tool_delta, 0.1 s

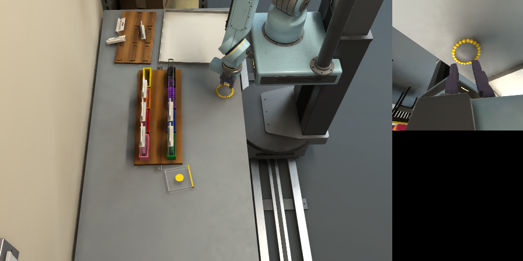R 124 1222 958, 0 100 0, -86 1 51, 25. Base. Camera 1281, 0 85 53, 100 0 0

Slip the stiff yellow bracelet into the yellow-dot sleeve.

R496481518499501505500 B500500500
